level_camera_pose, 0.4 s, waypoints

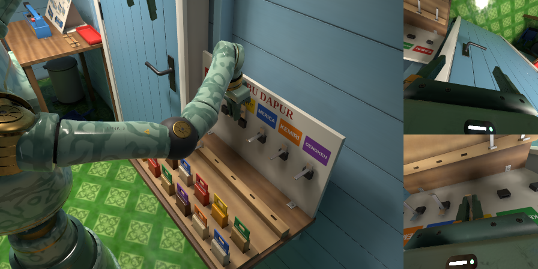R 103 579 784, 16 98 11, -57 0 82, 9. L -189 335 1015, 7 97 22, -69 -11 71, 110. Base. Camera 780, 0 64 77, 100 0 0
R526645446516598511443500582009 L453584504507597522431489571110 B500500500

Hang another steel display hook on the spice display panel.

R526646446516598511443500582000
